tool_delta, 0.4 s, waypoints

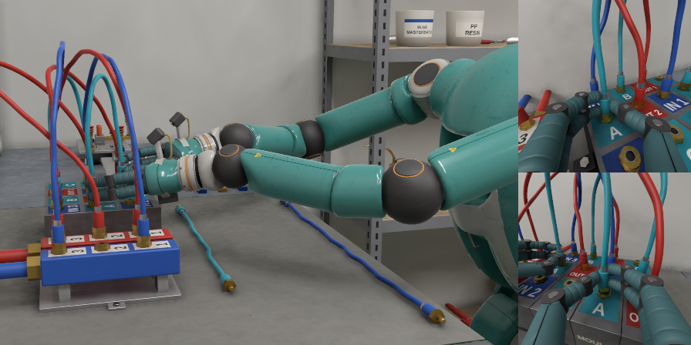R -248 267 1319, -86 15 -49, -50 -8 86, 7, tips 0 -13 144, 12 11 146, -12 11 146. L -271 272 1177, -98 18 9, 12 13 98, 8, tips 0 14 144, 12 -12 146, -12 -10 146. Base. Camera 395, 0 20 98, 100 0 0

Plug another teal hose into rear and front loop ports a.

R472500508499495500493t500532480i500475486m500473485 L475502509500496500492t500470482i500527486m500527485 B500500500
